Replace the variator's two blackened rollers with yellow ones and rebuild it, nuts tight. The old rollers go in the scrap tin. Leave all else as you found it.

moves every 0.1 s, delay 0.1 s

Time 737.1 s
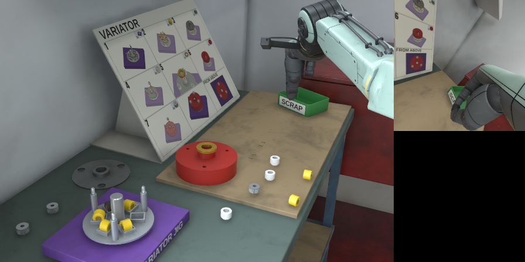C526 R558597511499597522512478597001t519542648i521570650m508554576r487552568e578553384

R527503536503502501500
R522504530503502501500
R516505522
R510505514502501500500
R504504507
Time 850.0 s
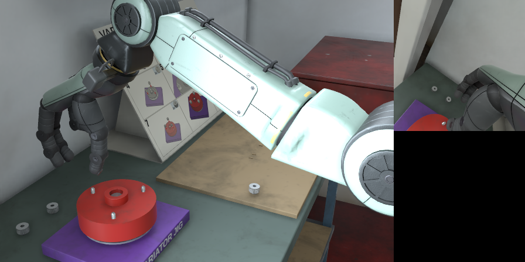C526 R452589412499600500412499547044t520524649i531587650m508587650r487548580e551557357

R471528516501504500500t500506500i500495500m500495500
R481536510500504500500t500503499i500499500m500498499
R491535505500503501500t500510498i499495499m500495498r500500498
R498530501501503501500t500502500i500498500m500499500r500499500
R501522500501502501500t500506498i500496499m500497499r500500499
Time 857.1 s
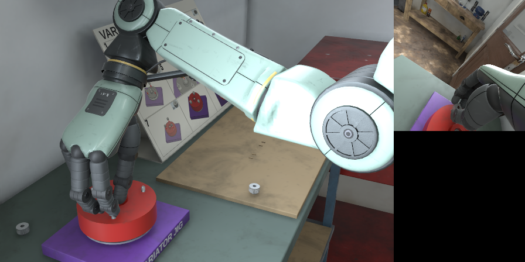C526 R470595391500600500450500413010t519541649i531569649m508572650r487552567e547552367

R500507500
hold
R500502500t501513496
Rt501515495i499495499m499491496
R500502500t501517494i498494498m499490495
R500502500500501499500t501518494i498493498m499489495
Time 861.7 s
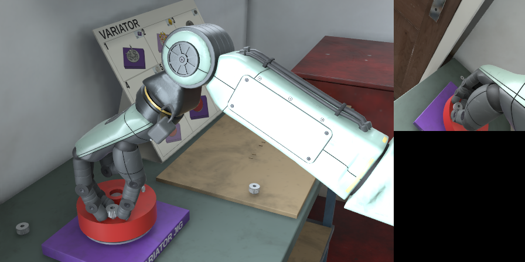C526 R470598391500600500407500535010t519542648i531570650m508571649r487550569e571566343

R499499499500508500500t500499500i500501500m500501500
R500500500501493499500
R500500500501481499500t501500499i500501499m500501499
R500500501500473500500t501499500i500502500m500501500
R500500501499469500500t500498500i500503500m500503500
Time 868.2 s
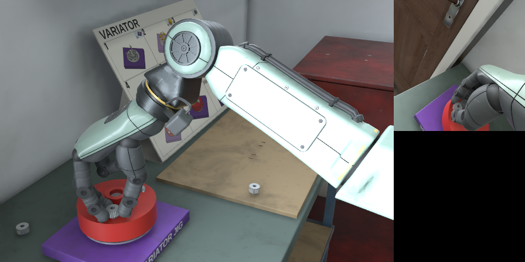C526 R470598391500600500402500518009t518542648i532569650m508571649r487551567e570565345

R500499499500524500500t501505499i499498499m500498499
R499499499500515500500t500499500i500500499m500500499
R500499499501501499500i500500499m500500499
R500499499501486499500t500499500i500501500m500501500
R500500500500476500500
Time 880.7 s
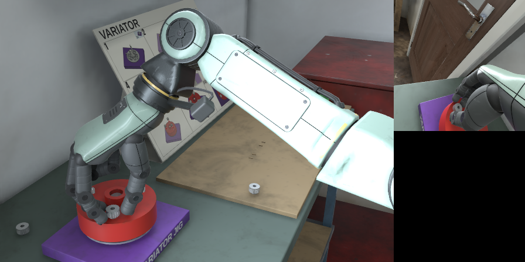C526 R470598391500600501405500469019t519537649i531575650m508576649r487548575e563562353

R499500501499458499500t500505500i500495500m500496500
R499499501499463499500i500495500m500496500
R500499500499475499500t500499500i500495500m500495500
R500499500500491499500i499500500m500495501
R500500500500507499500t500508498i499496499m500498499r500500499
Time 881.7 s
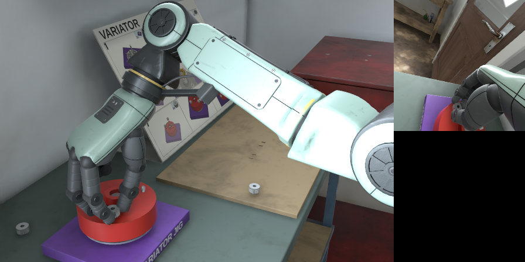C526 R470598391500600500414500449010t518542648i531571650m508571649r487548576e558560358

R500499499501538501500t504518494r500500497
R500500498501536501500r500501497
R500500498501534500500
R500500498501532500500r500501497
R499500499501531500500t502513496i499492498m500494498
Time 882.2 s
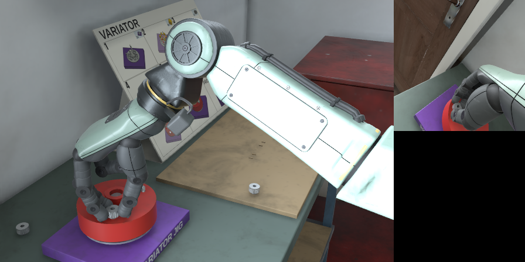C526 R470598391500600500402500518010t519542648i531571650m508571649r487549571e570565346

R499499499500524500500t501505499i500497499m500498499r500499500
R500499499500515500500t500499500i500501500m500501500r500499502
R500500499501501500500
R500500499501486500500t500499500i499501500
R500500500500476500500m500501500
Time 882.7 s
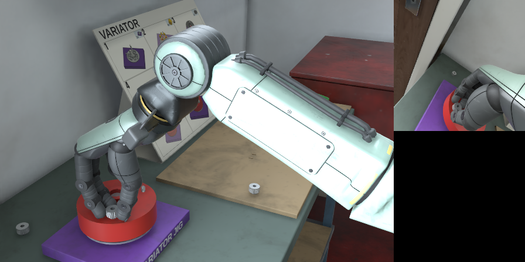C526 R470597390500600500413500550013t518540649i531572650m508573650r487548571e572566342

R500500501500471500500t501497500i500503500m500503500
R500500501500468500500i500504500
R500500501499466500500i500503499m500503499
R500500501499465500500t500498500i500501500m500501500r500500503
R500500501500464499500r500500505
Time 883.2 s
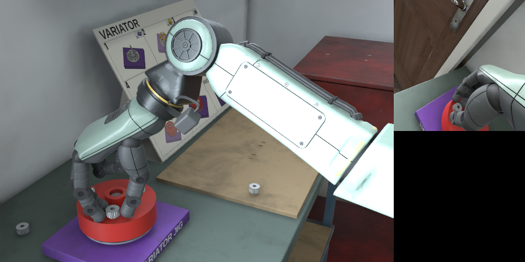C526 R470597391500600500400500496020t519537649i531576650m508576650r487548571e567564348

R500500501500462499500r500500506
R500500501499459499500t500504500i500498500m500498500r500500506
R499500501499457499500t500505500i500495500m500495500
R499499501499463499500i500495500
R500499501499475499500t500499500i500494500m500495500
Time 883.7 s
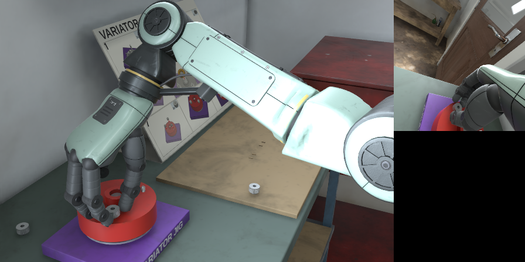C526 R470598391499600501430500428017t519539649i531574650m508575650r487548579e553557363

R500499500500486499500t500499500i500494500m500495500
Rt500505499i499497499m500498499r500500499
R501500500t501514496i499495497m500496497r500500497
Rt502521493i498493496m499494496r500500496
Rt502517494
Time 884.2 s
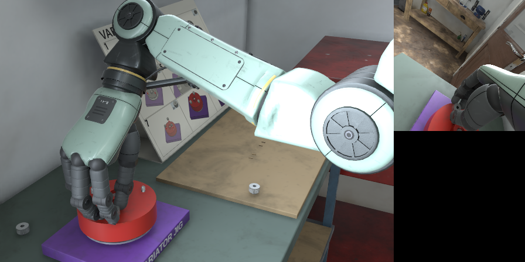C526 R470597391500600500450500413012t519540649i531571650m508571650r487548579e547552367

Rt502512496i499494498m500495498r500500496
Rt502511497i499493498
Rr500500497
R500499499t502513496r500501497
Rt502512496r500501497
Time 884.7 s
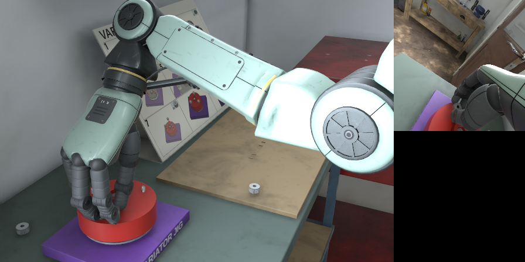C526 R470598391500600500450500413011t519541648i531571650m508571649r487548573e547552367

Rt502514496r500501497
Rt502515495i498492497m499494497r500501497
R501500499500501500500t502518494i498491497m499493497
R501500499500508500500r500501498
R500499499500517500500t503518494r500502499
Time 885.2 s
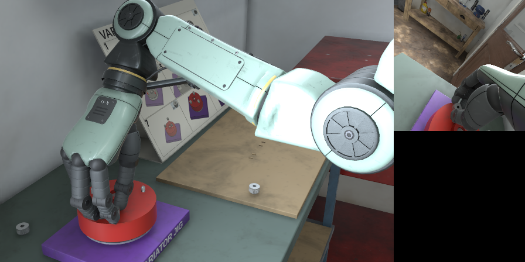C526 R470598391500600500450500414010t519541648i531570650m508571649r487550569e547552367

R500499498500530500500
R501500498500540501500
R501500498500542501500
R500499498500541501500
R500500498500539500500
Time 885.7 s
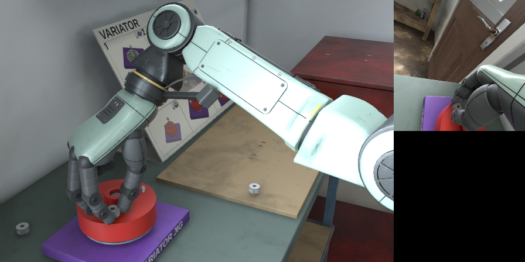C526 R470598391500600500410500456009t518542648i531570649m507571649r487552568e560561357

R500500498501537500500
R500499498501536501500
R500499498501534501500
R500500498501532500500
R499499498500528500500t503509498i499496499m500496499
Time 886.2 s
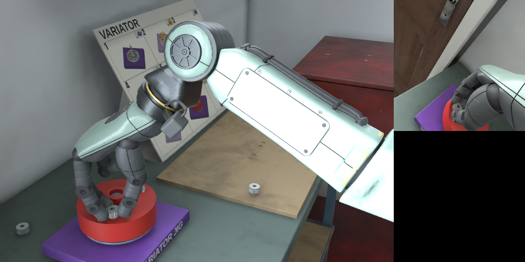C526 R470598391500600500403500524009t518542648i531570650m507571649r487552568e570566345

R499499498500521501500t500499500i500499500m500499500
R499499499501508501500i500501500m500500499
R500500499501493500500t500499500m500500499
R500500499500481499500t501500500i500501500m500501500
R500500500500473500500t501499500i500501500m500501500
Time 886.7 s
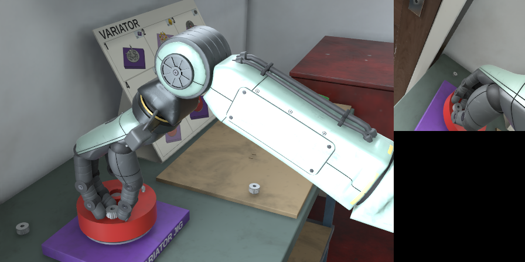C526 R470598390500600500412500547013t517540648i531572650m507573649r487552568e572566342

R500500500500469500500t500497500i500503500m500502500
R500500501500467500500
R500499501499466500500i500502500m500502500
R500500502499465500500m500501500r500499501
R500500502500463500500t501500500i500501500r500498505
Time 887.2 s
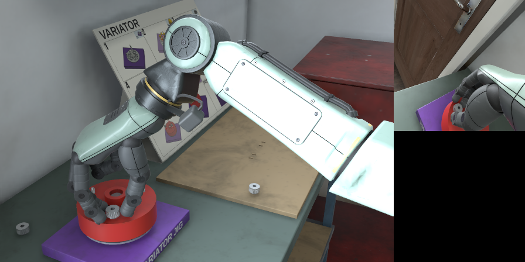C526 R470598390500600500401500489018t517537648i531574650m507575649r487552568e566564349

R500500502500461500500t502501500i499498500m501499500r500497512
R499499501499458499500t502504500i499495500m501496500
R499499501499459499500
R499499501499469499500t500499500i500495500m500496500
R500500500500482499500t500498500m500495500
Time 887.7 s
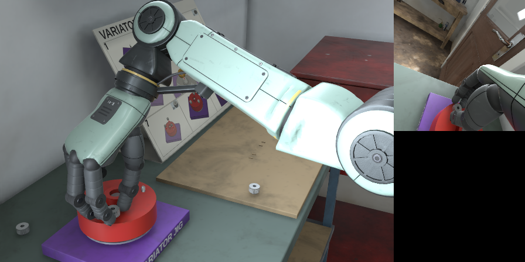C526 R470598391499600500436500424014t520539648i530571650m508573650r487549579e551556364

R500500500500499499500i500499500
R500500500500515499500t500501500i500498499m500501500
R501500500500530500500t501508498i499495498m500498498r500500499
R502500500500540500500t501515496i499492497m500494497r500500496
R501500499500542500500t502519494i498490497m499491496
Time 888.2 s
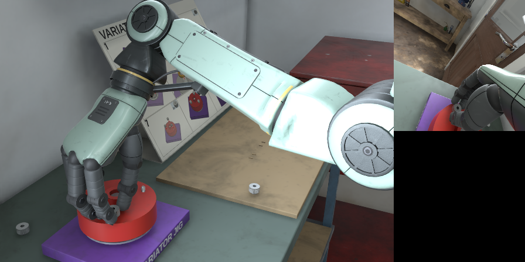C526 R470598391500600500429500430013t520538648i531569650m508571650r487549580e553557363

R501500499501541500500t502516495m499490496r500500496
R501500499501539500500t503516495r500500497
R501500499501537501500r500500497
R501500499501535501500i498490496r500500497
R501500499500533500500r500501497
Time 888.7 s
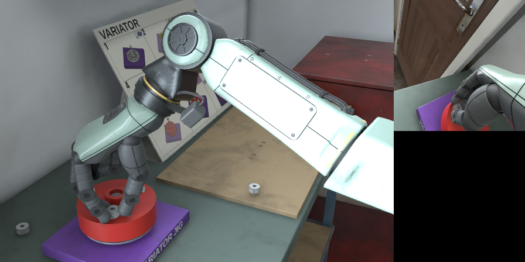C526 R470598391500600500400500498010t519541648i531568650m508571650r487549574e567564348

R501500498500532500500
R501500498501528500500t501508498i499495498m500495498r500500499
R501500499501521500500t501500500i500501500m500499500r500499502
R501500499501508499500t500499500m500501500r500499502
R501500499500493499500i500501500
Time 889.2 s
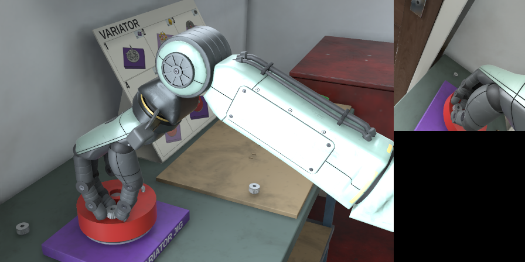C526 R470598390499600500414499550011t519540648i531569650m508572650r487549571e572566342

R501500499500481500500t500499500m500500499
R501500500500473500500t500498500i499500500m500500499
R500500500500469500500t500497500i499502500m500502500
R500500500500467500500t500498500m500502500
R500500501500466500500t501500500m500502500
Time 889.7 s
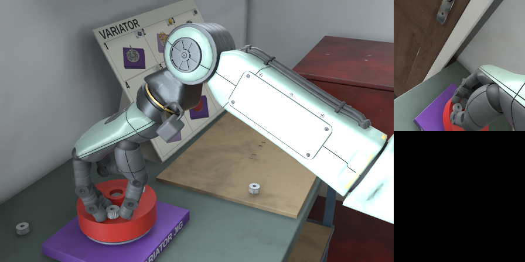C526 R470598390500600500401500516016t519538648i531571650m508574650r487549573e570565345

R500500502499464500500t500501500
R500500502499462499500i500503500r500500502
R499499501500460499500t500500501i500497500m501498500r500500507
R499499501500458499500t501503501i500494500m501495500
R499499501499459499500
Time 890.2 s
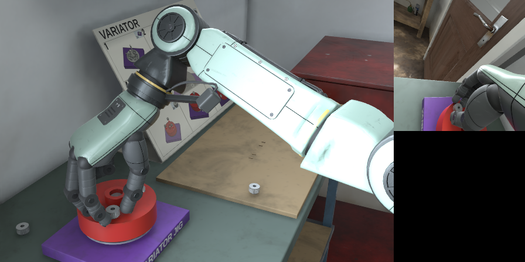C526 R470598390500600501415500448018t519538648i531574650m508576650r487549575e558560358

R499499501499469500500t501505500i500493499m500495500
R500499501499483500500t500504499i500496499m499499499
R500500500500500499500t500512496i499494497m499496498r500500497
R500500500500515499500t500518493i498491496m499493496
R500500500500529499500t500517494r500500496
